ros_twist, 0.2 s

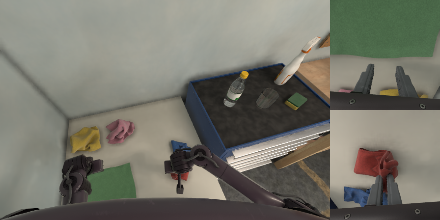R 322 -52 888, 14 1 -99, -9 100 0, 7. L 319 327 884, 19 9 -98, -26 97 3, 38. Base. Head 0 54. Camera 126 0 1643, 58 0 -81, 0 -100 0

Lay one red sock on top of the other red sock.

right_twist: {linear: {x: -0.013, y: -0.078, z: -0.020}, angular: {x: 0.01, y: 0.01, z: -0.23}}
right_gripper: {position: 0.006}
left_twist: {linear: {x: 0.000, y: 0.000, z: 0.000}, angular: {x: 0.00, y: 0.00, z: 0.00}}
left_gripper: {position: 0.038}
cmd_vel: {linear: {x: 0.000, y: 0.000}, angular: {z: 0.00}}
head: {pan: 0.00, tilt: 0.00}
